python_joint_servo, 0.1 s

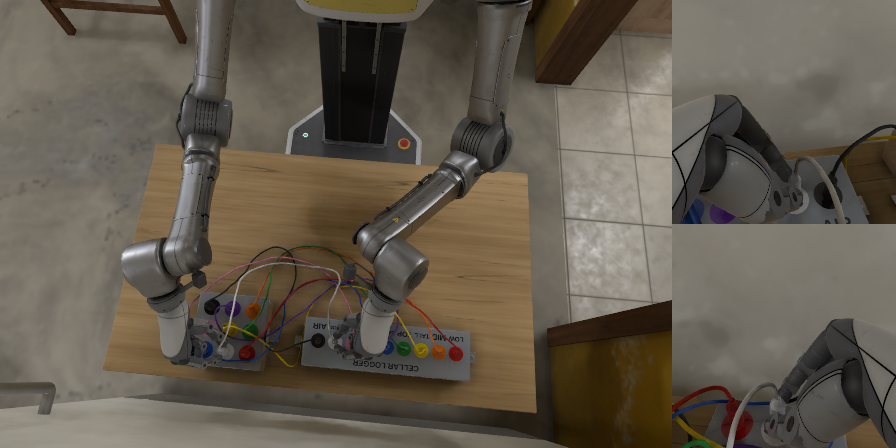R joints 34 13 -2 80 28 -66 30, 782 -214 105, 9 52 -85, 99 -17 0, 4, tips 16 36 134, 17 64 135, 7 48 73, -11 43 67. L joints 33 12 -33 84 14 -58 66, 739 20 78, 10 -52 -85, -98 -18 -1, 0, tips 17 -39 134, 17 -63 135, 7 -45 71, -11 -45 66. Torso joints 831. Base. Camera 805 27 1045, -31 -4 -95, -10 99 -1
right.servo_j([0.588, 0.230, -0.031, 1.404, 0.489, -1.156, 0.529])
right.gripper.move(0.004)
right.move_thumb(0.016, 0.036, 0.134)
right.move_index(0.017, 0.064, 0.135)
right.move_middle(0.007, 0.048, 0.073)
right.move_ring(-0.011, 0.043, 0.067)
left.servo_j([0.583, 0.212, -0.581, 1.470, 0.248, -1.011, 1.144])
left.gripper.move(0.000)
left.move_thumb(0.017, -0.039, 0.134)
left.move_index(0.017, -0.063, 0.135)
left.move_middle(0.007, -0.045, 0.071)
left.move_ring(-0.011, -0.045, 0.066)
torso.move(0.831)
base.move(0.000, 0.000, 0.000)

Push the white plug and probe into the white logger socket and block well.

right.servo_j([0.616, 0.229, -0.106, 1.399, 0.354, -1.211, 0.561])
right.gripper.move(0.010)
right.move_thumb(0.015, 0.032, 0.134)
right.move_index(0.016, 0.070, 0.135)
right.move_middle(0.006, 0.047, 0.081)
right.move_ring(-0.011, 0.043, 0.071)
left.servo_j([0.654, 0.217, -0.669, 1.432, 0.204, -1.130, 1.178])
left.gripper.move(0.007)
left.move_thumb(0.016, -0.034, 0.134)
left.move_index(0.016, -0.067, 0.135)
left.move_middle(0.006, -0.046, 0.079)
left.move_ring(-0.010, -0.044, 0.071)
